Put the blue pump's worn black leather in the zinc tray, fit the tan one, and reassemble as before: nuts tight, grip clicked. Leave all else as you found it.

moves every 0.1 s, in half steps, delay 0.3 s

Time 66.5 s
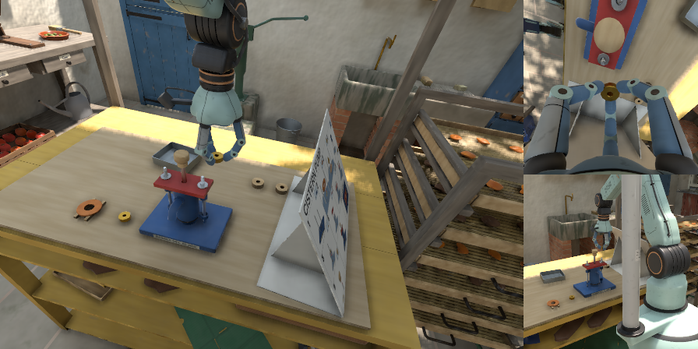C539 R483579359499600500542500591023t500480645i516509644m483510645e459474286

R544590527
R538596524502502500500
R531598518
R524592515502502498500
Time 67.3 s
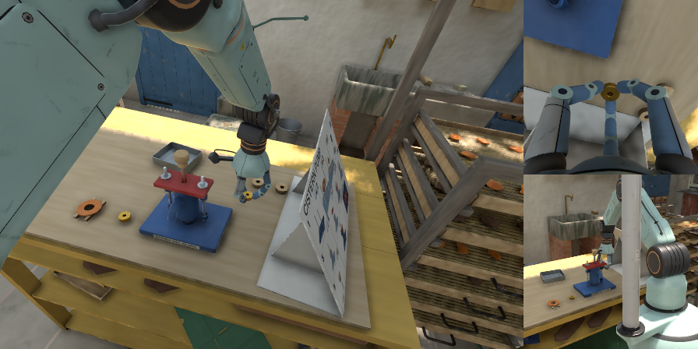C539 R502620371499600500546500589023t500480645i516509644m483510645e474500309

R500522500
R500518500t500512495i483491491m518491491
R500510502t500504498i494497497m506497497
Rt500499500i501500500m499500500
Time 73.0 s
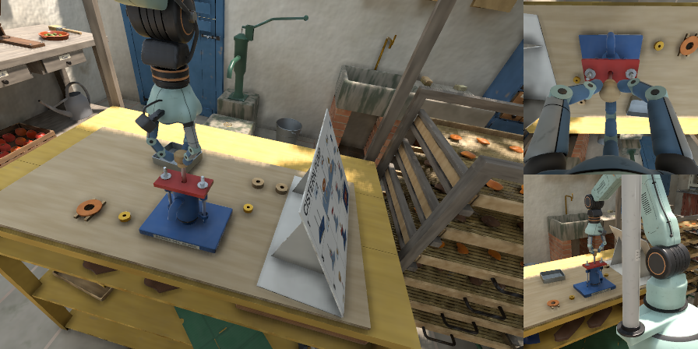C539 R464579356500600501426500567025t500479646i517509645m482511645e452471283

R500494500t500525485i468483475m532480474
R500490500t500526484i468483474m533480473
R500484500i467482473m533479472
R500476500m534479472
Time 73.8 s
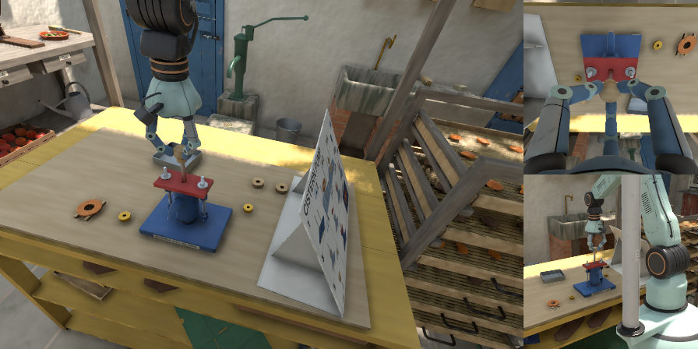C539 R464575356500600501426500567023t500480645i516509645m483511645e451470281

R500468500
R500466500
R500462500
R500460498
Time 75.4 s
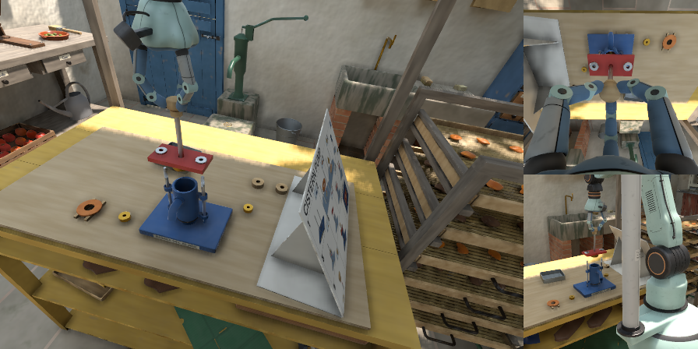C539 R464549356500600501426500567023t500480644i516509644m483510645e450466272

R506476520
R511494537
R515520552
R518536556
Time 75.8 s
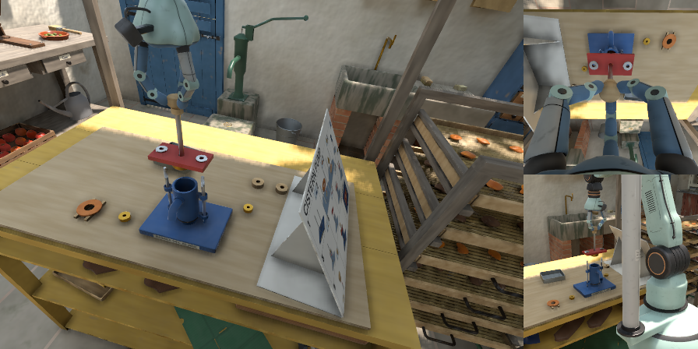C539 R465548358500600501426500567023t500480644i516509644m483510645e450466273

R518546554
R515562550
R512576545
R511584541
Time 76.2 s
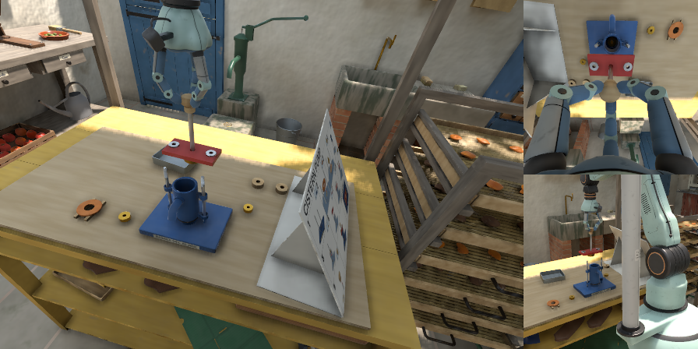C539 R468553369500600500426500567023t500480644i516509644m483510645e452471283

R513590539
R513590539
R511584539
R508572532
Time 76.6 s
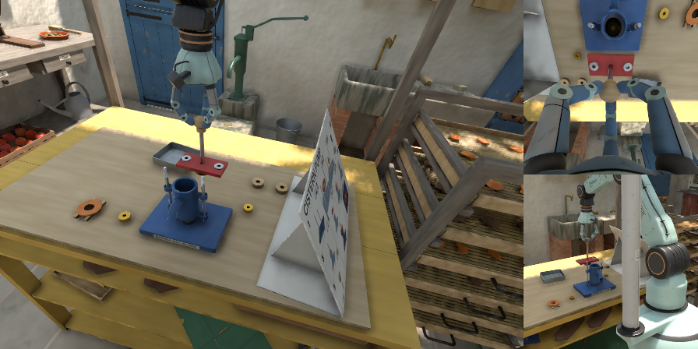C539 R471572379500600500426500567023t500480644i516509644m483510645e455480296

R508554524
R506536513
R501520504
R500514500
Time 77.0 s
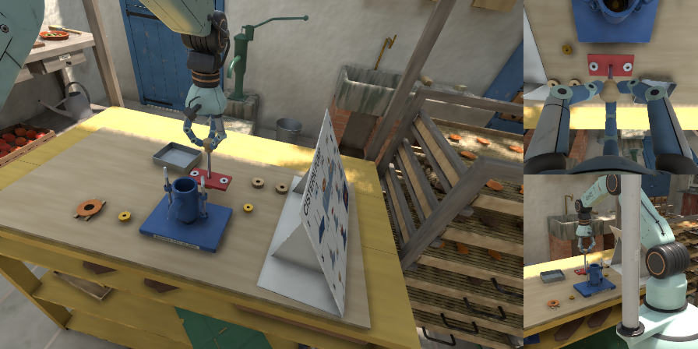C539 R473590387500600500426500567023t500480644i515509644m483510645e458492307

R500516500t500521489i472486481m528482480
R500510500t500507497i490495495m511493495
Rt500499500i501500500m499500500
Rt500497500i503501500m498501500
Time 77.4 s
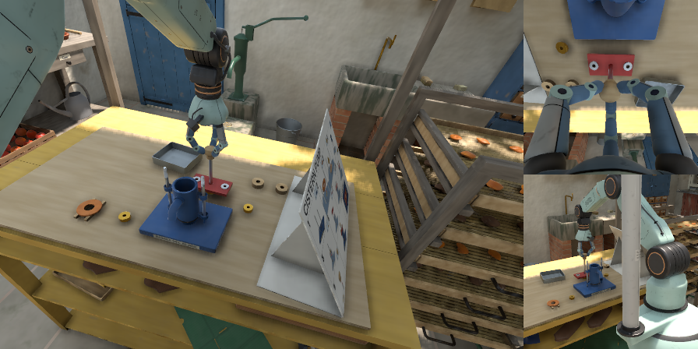C539 R474596388500600501426500567023t500480644i515509644m483510645e459496311

R500500498t500496500i504502500m497502500
Rt500493501i507504501m495503500
Rt500495501i507504501m494503500
Rt500497501m496502501
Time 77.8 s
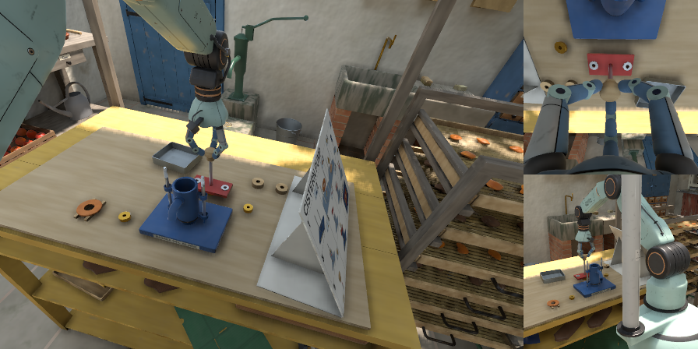C539 R474597388500600501426500567028t500478645i518511645m480512646e459496311

Rt500498501
hold
hold
R500476500
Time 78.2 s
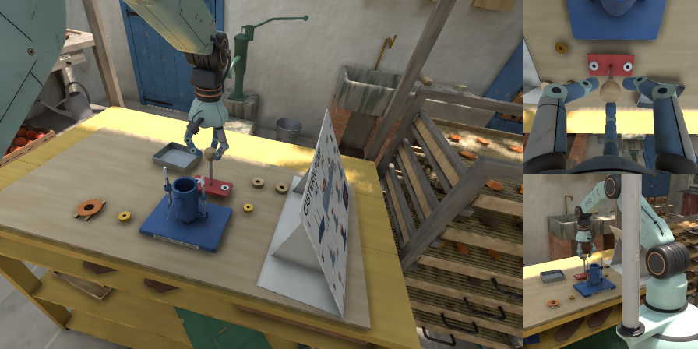C539 R474597388500600501426500567043t500471646i525515646m475515646e459496311

R500454498t500494500i506503501m495503500
R498450491t500487500i512507501m488507500
R494458480m489506500
R485464459t500493500
R477472437
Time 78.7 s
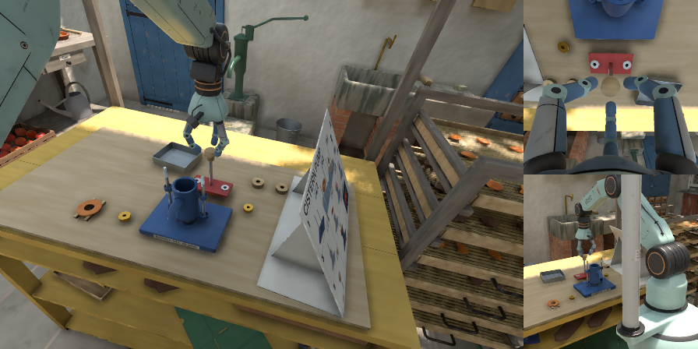C539 R474592388500600501426500567046t500469647i527516646m474516647e458494309

R474480424
R474486422
R478490435
R485494452
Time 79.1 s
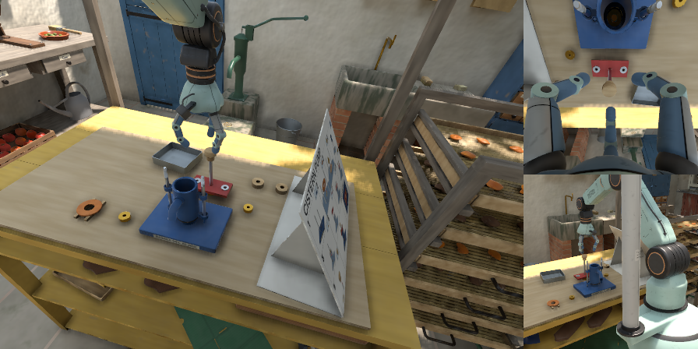C539 R471584379500600501426499567069t500457647i537521647m463521647e456485301

R492496476
R497498493
hold
hold
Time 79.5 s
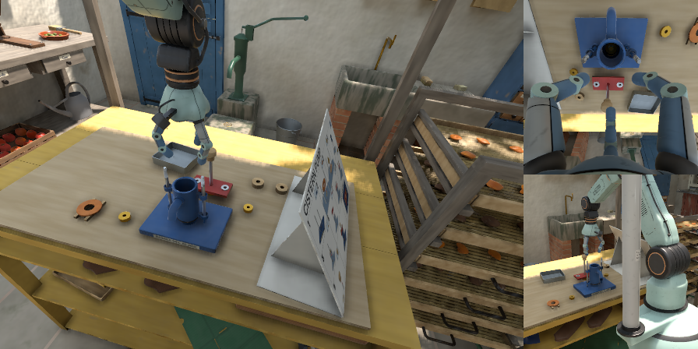C539 R466582365500600502426499567070t500457647i537522647m463522647e453476290

R500500500
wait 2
R496512479
R491524462
R493532464
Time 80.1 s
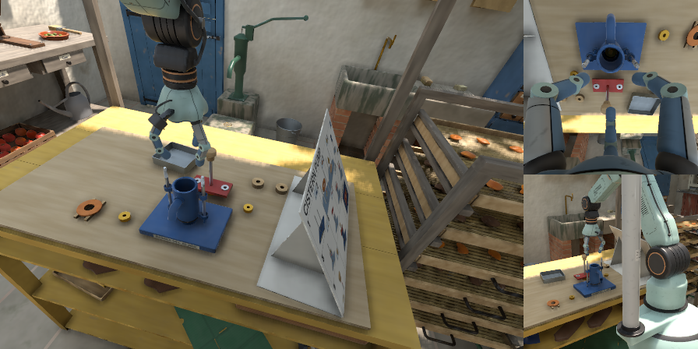C539 R466582364500600501426500567070t500457647i537522647m463522647e453475289

R494540477
R498554489
R498564498t500506500i495497500m505497500
R500558500t500503499i496497499m504498499
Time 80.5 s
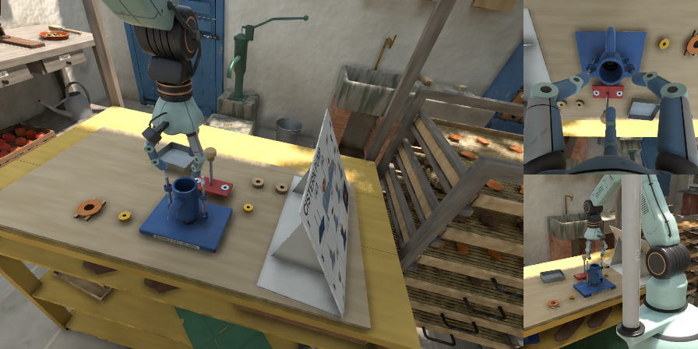C539 R465585358500600501426500567070t500457647i537522647m463522647e453474287

R500546500t500514497i482490495m517490496
R500524500t500505500i495497500m504498500
R500508500t500498501i501500501m498501501
Rt500511497i487492496m514492496
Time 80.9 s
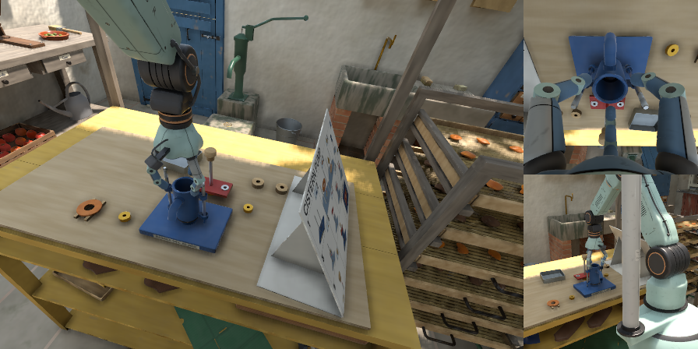C539 R464599357500600501426500567063t500461647i534520647m466520646e454478293

Rt500524491i471483486m530483486
Rt500532486i463478477m538478477
hold
Rt500530487m536479479
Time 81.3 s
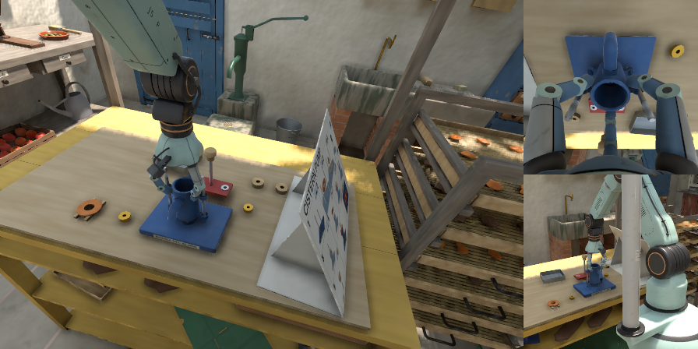C539 R464602357500600501426500567054t500464646i529517646m469518646e454479295

R500496498
R500492500
R500482500
R500468500
R500450500
R500430500
R500422498
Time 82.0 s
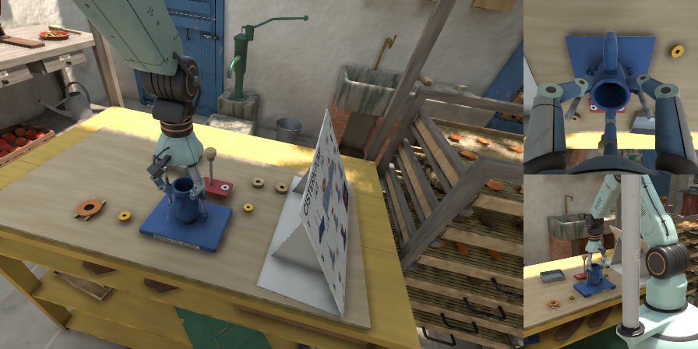C539 R464602357500600501426500567051t500466646i528516646m471517646e454479294

R500424498
R500428500
R500428500
R500428500
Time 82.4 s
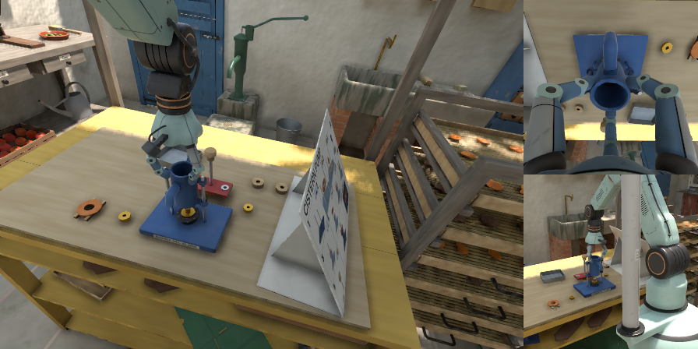C539 R464589356500600501426499567051t500466646i528516646m471517646e453474287

R498428500
R495434503
R488442508
R469460523
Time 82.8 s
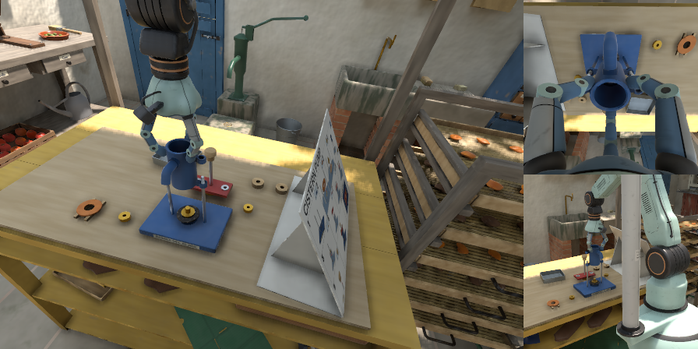C539 R464573356500600501426499567051t500466646i528516646m471517646e451470280

R448480537
R434506548
R427526553
R431548550
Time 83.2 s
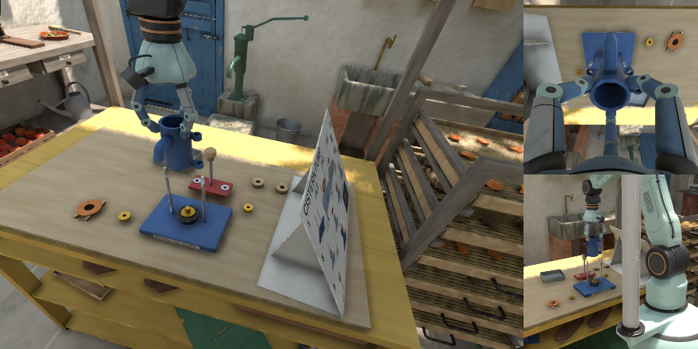C539 R461562359500600501426499567051t500466646i528516646m471517646e450468278

R441566544
R448578537
R452580536
R453582534
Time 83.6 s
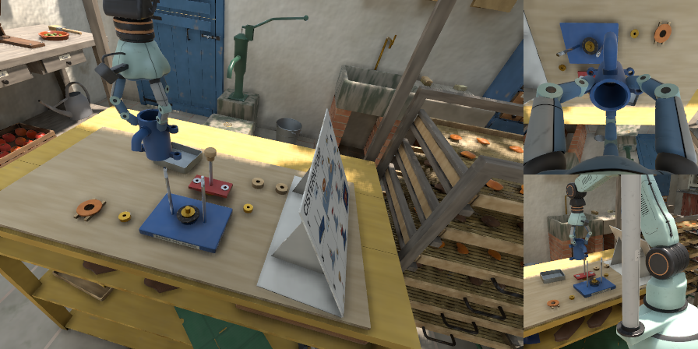C539 R446568370501600501426500567051t500466646i528516646m471517646e446474288

R453580534
R453580532
R458576531
R463562525
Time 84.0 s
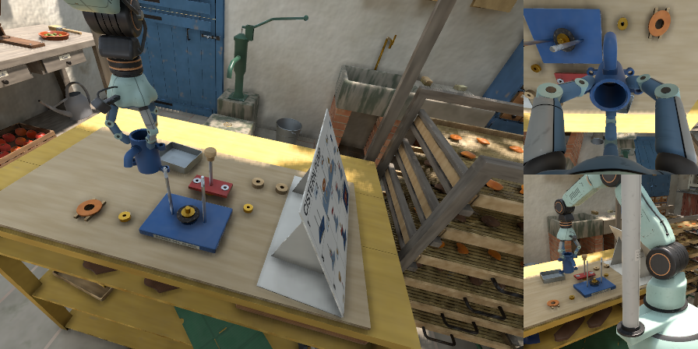C539 R435587378500600500426500567051t500466646i528516646m471517646e441484301

R472548521
R483532513
R493520505
R500512500
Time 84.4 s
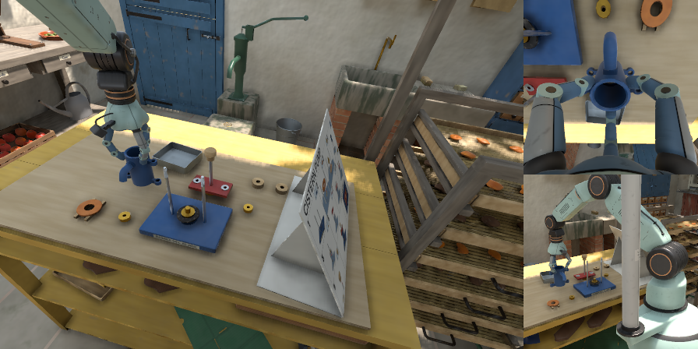C539 R425604385500600500426500567051t500466646i528516646m471517646e436495312

R500516498t500523491i471483485m528483486
R500510500t500508498i489494497m510494497
R500500500t500499500i501500500m499500500
Rt500497500i503502500m498502500
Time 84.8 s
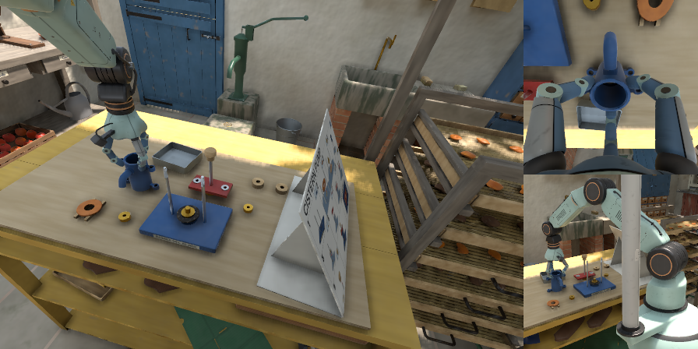C539 R422611387500600501426499567051t500466646i528516646m471517646e434500315

Rt500496500i504502500m497502500
Rt500493500i508504500m495503500
Rt500495500i506504500m495503500
hold
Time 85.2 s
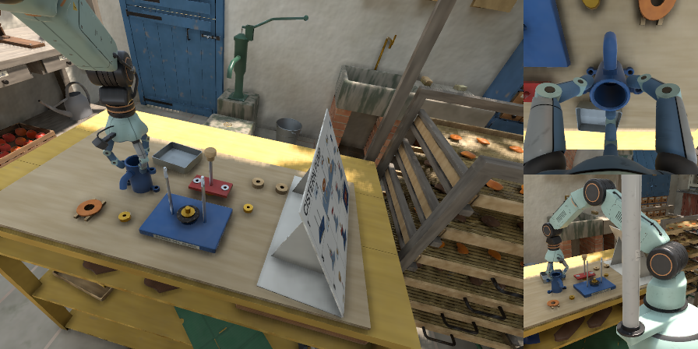C539 R422612387500600501426499567056t500463646i530517646m468518646e434501315

Ri501501500
Rt500500501
hold
hold
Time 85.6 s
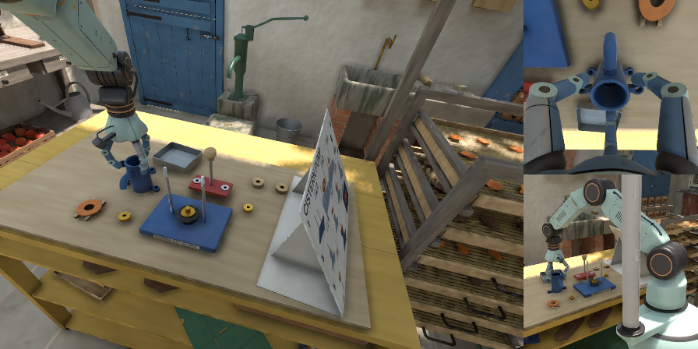C539 R422612387500600501426499567069t500457646i537521646m463521646e434501315

R500474500
R502450498t500506500i495497501m504497501
R509442494t500512500i490494501m510494501
R518448489t500513500i490494500m510494500
R541450477t500513500i489493500m511494500
R564456463t500506500i490494500m511494500
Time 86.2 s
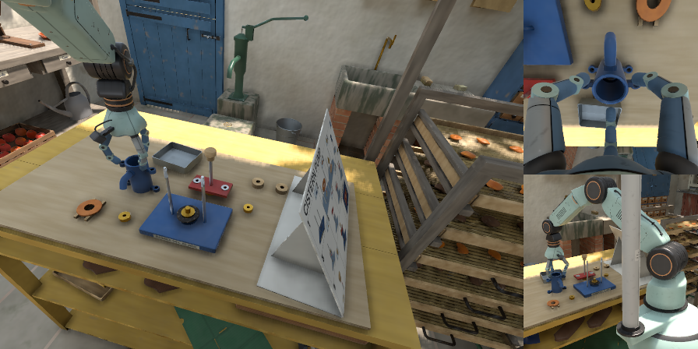C539 R423606387500600501426499567068t500459647i536521646m463521646e435498313

R580458454t500506500i495497500m505497500
R582464453i496498500m505497500
R582468453t500509497i490494496m509495496
R585466451t500502499i498499499m502499499
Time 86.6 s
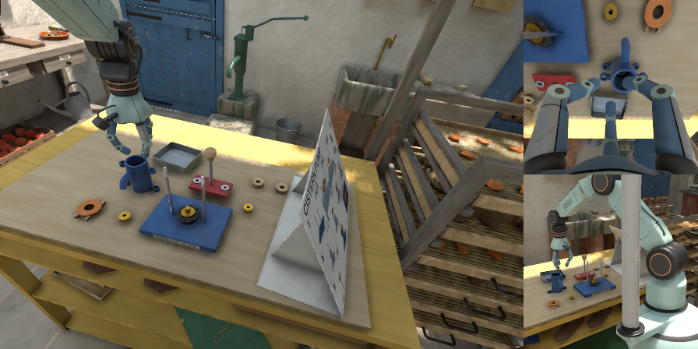C539 R432596382500600501426499567037t500474647i523513647m476514647e439489306

R584466453498500500500t500499500m499500500
R578470456
R562476465i502501501
R545482476
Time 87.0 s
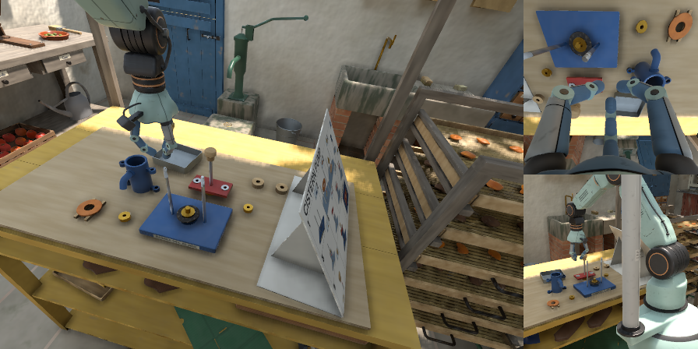C539 R450588371500600501426499567021t500481645i516509645m484509645e448480296

R525492486
R509496496
hold
hold
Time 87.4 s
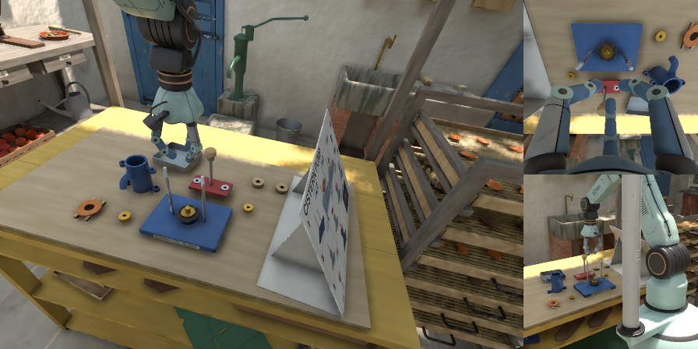C539 R463583364499600501426499567027t500478646i519511646m481511646e453475289

R500500500
hold
hold
R496512481
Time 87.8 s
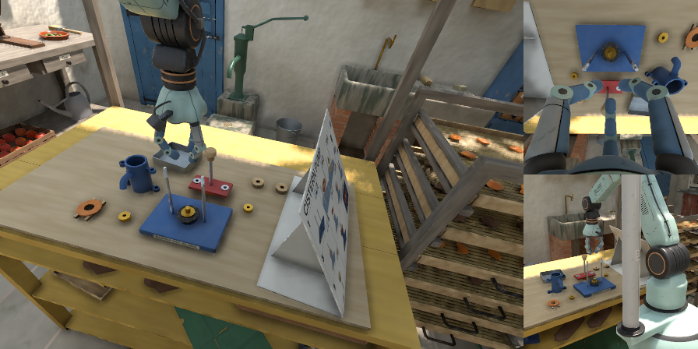C539 R466582362500600501426500567028t500478646i519511646m481511646e453475289

R491528464
R494546468
R497564483
R499584496
R500596500
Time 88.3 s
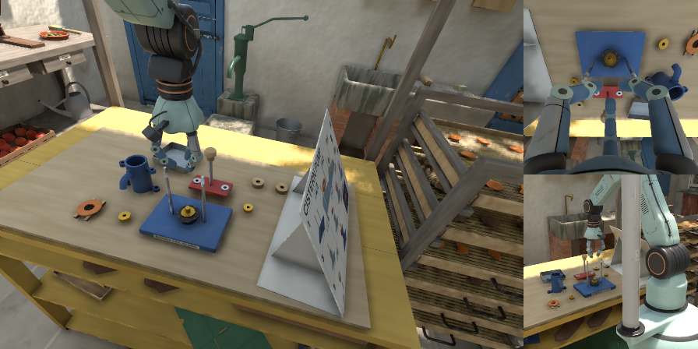C539 R464586358500600501426500567028t500478646i519511646m481511646e453474287

R500594500
R500588500t500504500i496498500m503498500
R500572500
R500554500t500504500i496498500m503498500
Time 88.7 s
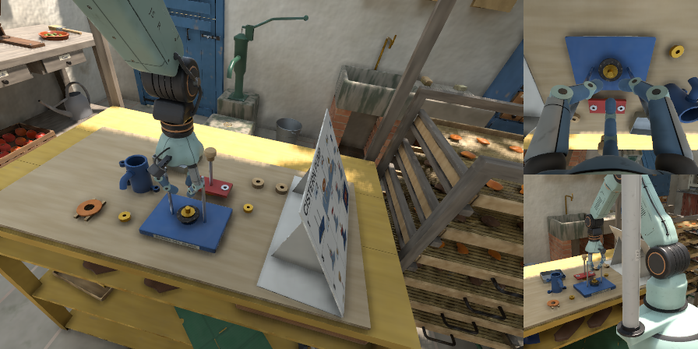C539 R464605357500600500426500567028t500478646i519511646m481511646e454479295

R500530500t500504500i496498500m504498500
Rt500504500i496498500
Rt500504500i496497500m504498500
Rt500504500i496497500m504498500
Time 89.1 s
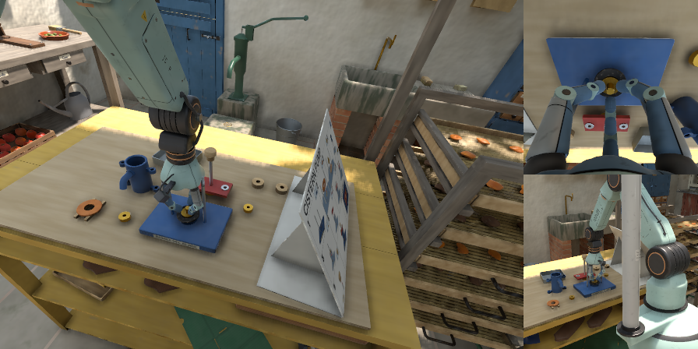C539 R464620357500600500426500567020t500483646i515509647m484509646e456487304

R500500500t500504500i496498500m504498500
Rt500503498i495497497m505497497
Rt500510494i487493491m513492492
R500500500t500516491i480488485m520488486
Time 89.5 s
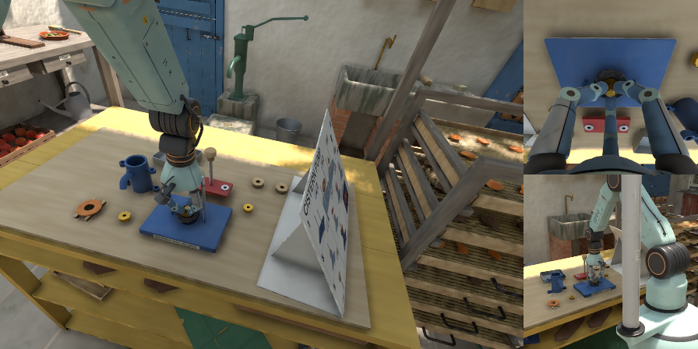C539 R464620357500600501426500567011t500487647i511506647m487507647e456488305

R500496500t500517490i479488485m521488485
R500486500t500514492i483491489m518490488
R500476500t500511494i487493492m514492491
R500458500
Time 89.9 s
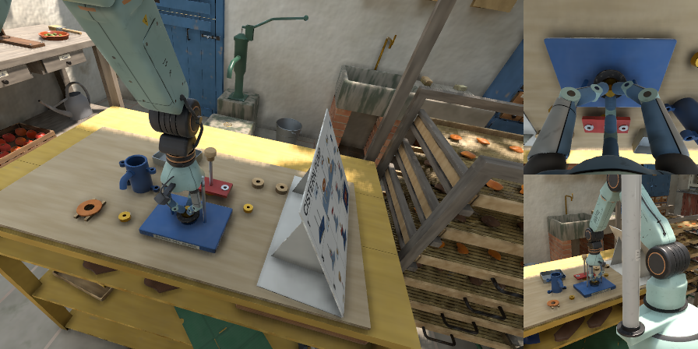C539 R464620357500600501426500567008t500488646i509505645m488506646e456488305

R500440500i485492491m515491490
R500422500t500513493i483490489m517489488
R500406500t500515492i481489487m519488487
R500400498t500516491i480489486m520488486
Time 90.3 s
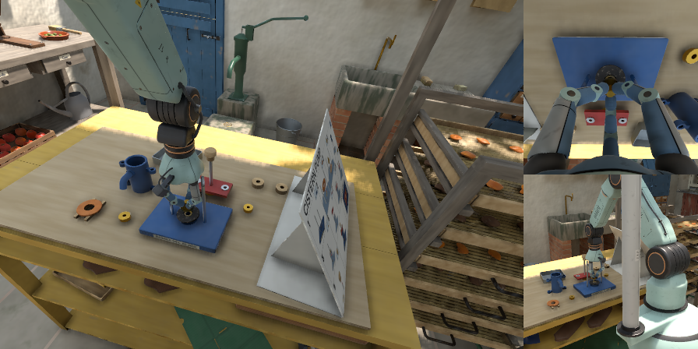C539 R464613357500600501426500567008t500488646i510505646m488507646e455485301

R500400498
R498408500
R496420501
R484446501
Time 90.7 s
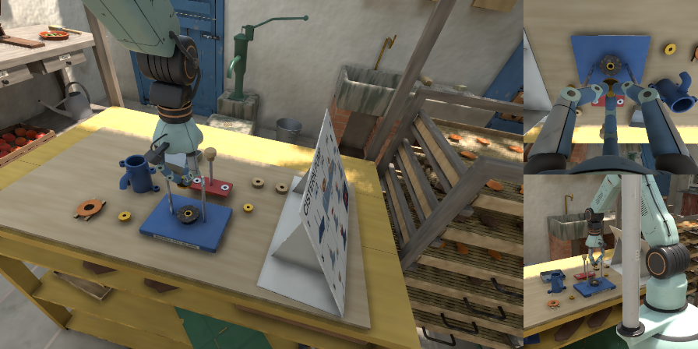C539 R464592356500600501426499567008t500488645i509505645m489507645e453476290

R469470504
R446488506
R428498505
R414516504
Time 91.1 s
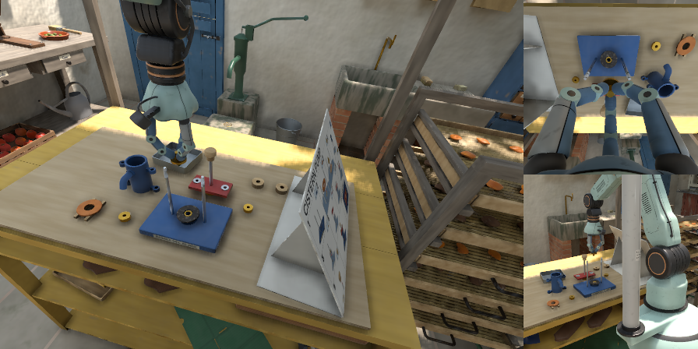C539 R462577356500600501426499567008t500488645i509505645m489507645e451471282

R407534507
R409550507
R413558506
R415562506
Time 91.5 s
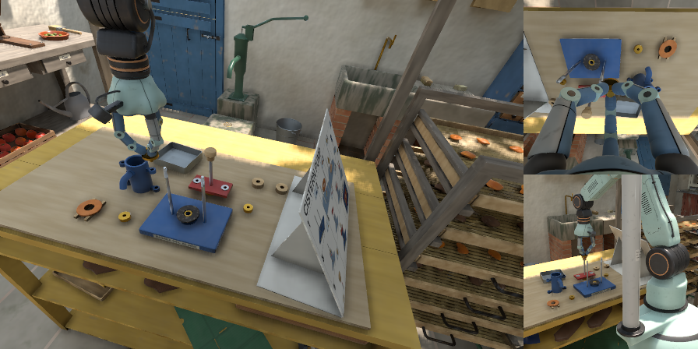C539 R445579357500600500426500567008t500488645i509505645m489507645e446470282

R418562505
R420562505
R417564507
R419562507i481489487m520487486
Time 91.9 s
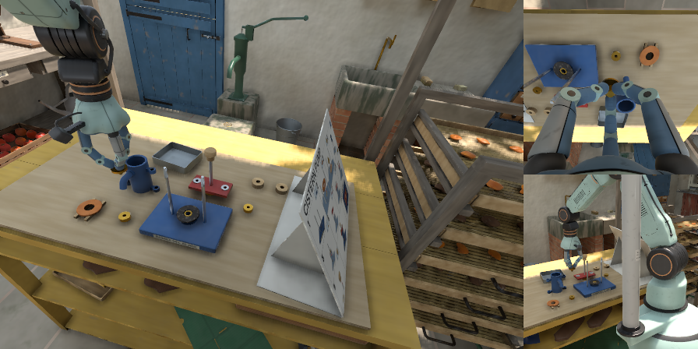C539 R426591359500600500426500567008t500488645i509505645m488507645e439475290

R426558504
R440546503
R457532502
R477518504
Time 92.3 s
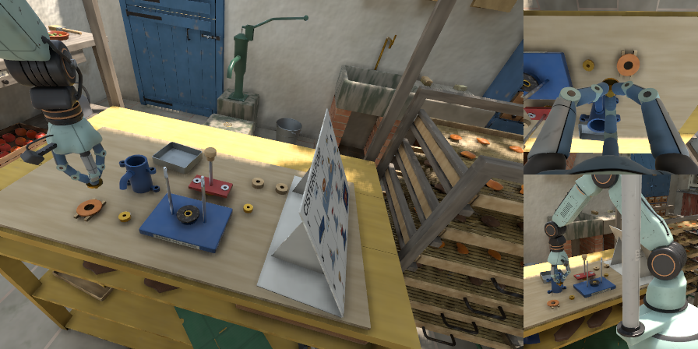C539 R407605360500600500426500567008t500488645i509505645m488506645e429483299

R492508500
R498500500
hold
hold
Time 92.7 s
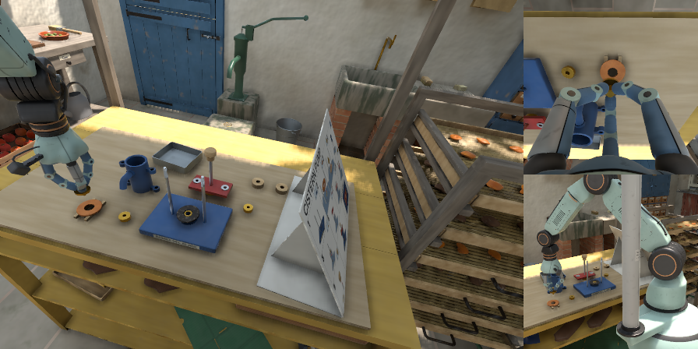C539 R399612360500600500426500567008t500488645i509505645m488506645e423488303

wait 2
R496526499
R492552499
R492556500
R498542502
R500534500
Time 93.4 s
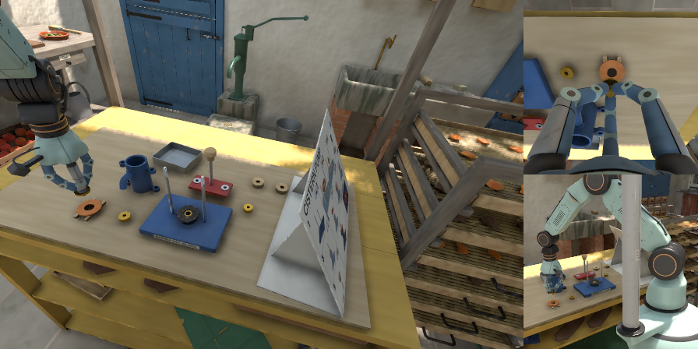C539 R399614360499600500426499567008t500488645i509505645m488506645e423489304

R500528500t500512493i486492491m516490490
R500516500t500504498i495497497m506496497
Rt500499500i501500500m499500500
Rt500497500i503502500m497502500
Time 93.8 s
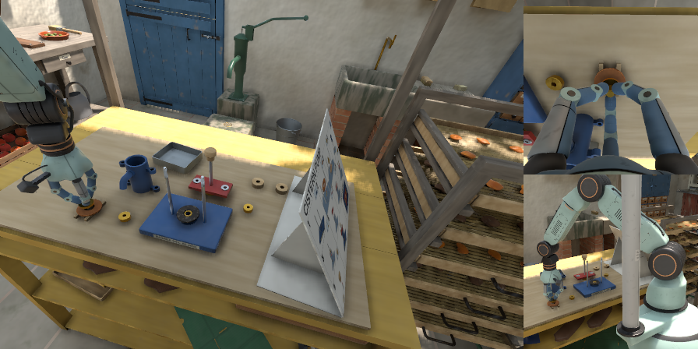C539 R398624360500600500426499567008t500488645i509505645m488506645e421495309

Rt500495500i504502500m496502500
Rt500492500i508505500m493504500
Rm496503501
Ri504503501
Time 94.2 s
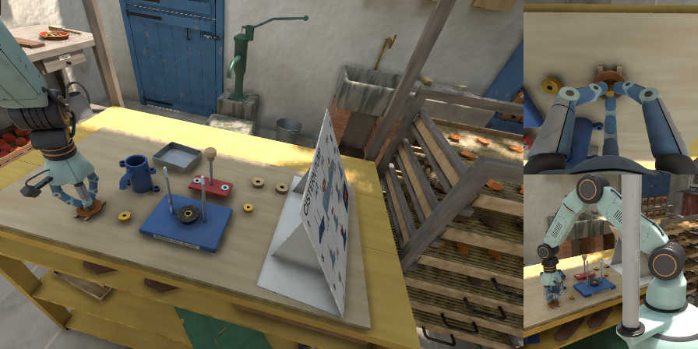C539 R398626360499600500426499567012t500486646i511506646m486507646e420497309

Rt500499501i502501501
hold
hold
hold
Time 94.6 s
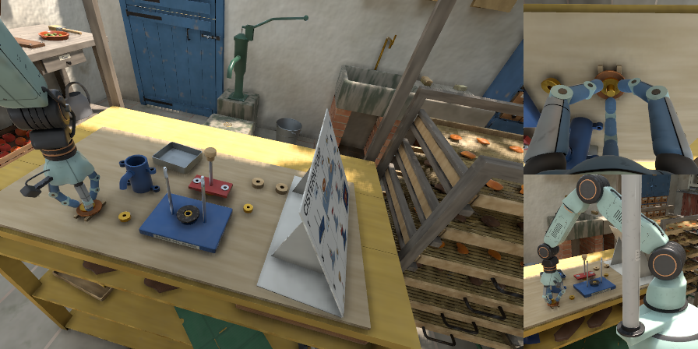C539 R398626360499600500426499567026t500478646i518510646m481511646e420497309

R500474500t500495500i505503500m495503500
R502446500t500483500i515509500m485509500
R516428499t500479500i518511500m481511500
R533420500i514508500m486508500
R551420501
R564426504
